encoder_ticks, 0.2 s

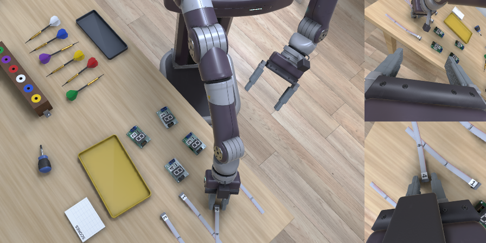R joints -9 80 7 38 -17 28 31, 721 -112 24, 48 -6 -87, -14 -99 -1, 28. L joints -6 -3 58 104 -54 -38 -142, 455 36 188, 56 -56 -61, -55 -80 23, 94. Torso joints 702. Camera 881 -315 1077, -38 11 -92, 11 99 7
1942,2960,2126,2477,1853,2369,2396,28,1979,2011,2711,3233,1433,1619,431,94,702

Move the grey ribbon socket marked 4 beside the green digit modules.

1943,2974,2121,2468,1854,2369,2394,28,1979,2011,2711,3233,1432,1619,431,94,702
